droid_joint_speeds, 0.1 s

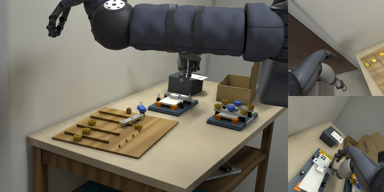R joints 34 73 -45 87 40 -92 109, 446 -622 117, 0 -3 -100, -14 -99 3, 27, tips 15 26 124, 23 67 126, 6 67 125, -10 40 66, -22 39 60. L joints 86 13 -67 86 49 -97 62, 611 -3 357, 0 0 -100, -100 0 0, 96, tips 15 12 123, 21 -106 124, 4 -106 125, -13 -107 122, -28 -104 102. Torso joints 751. Base. Camera 72 1142 578, 28 -92 -29, -95 -30 6

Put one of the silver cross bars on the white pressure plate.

[-0.04, -0.20, -0.03, -0.19, -0.11, -0.02, 0.21, 0.72, 0.000, 0.000, 0.000, 0.000, 0.000, 0.000, 0.000, 0.000, 0.000, 0.000, 0.000, 0.000, 0.000, 0.000, 0.000, 0.00, 0.01, 0.00, 0.01, 0.00, 0.00, 0.00, 0.00, 0.000, 0.000, 0.000, 0.000, 0.000, 0.000, 0.000, 0.000, 0.000, 0.000, 0.000, 0.000, 0.000, 0.000, 0.000, 0.000, 0.000, 0.000, 0.00]
